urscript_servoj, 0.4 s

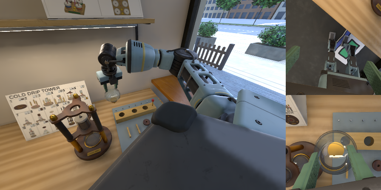R joints 112 53 -91 100 -101 86 -119, 542 -319 311, 33 -9 -94, -26 -97 0, 47. L joints 119 37 -64 114 119 -115 87, 329 159 468, 0 0 -100, 0 -100 0, 110. Torso joints 497. Base. Head -50 38. Camera 96 -66 634, 51 -60 -62, -77 -64 0
servoj([1.9497, 0.9317, -1.5872, 1.7377, -1.7631, 1.4984, -2.0739]) # right
rq_move(147) # right
servoj([2.0763, 0.6404, -1.1197, 1.9932, 2.0810, -2.0120, 1.5236]) # left
rq_move(0) # left
set_torso([0.497])
set_base([0.000, 0.000, 0.0000])
set_head([-0.8743, 0.6632])

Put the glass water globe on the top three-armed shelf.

servoj([2.0921, 0.7791, -1.5380, 1.6576, -1.6495, 1.6448, -2.0547]) # right
rq_move(166) # right
servoj([2.0706, 0.6418, -1.1216, 1.9930, 2.0776, -2.0103, 1.5203]) # left
set_torso([0.498])
set_head([-0.8743, 0.6614])
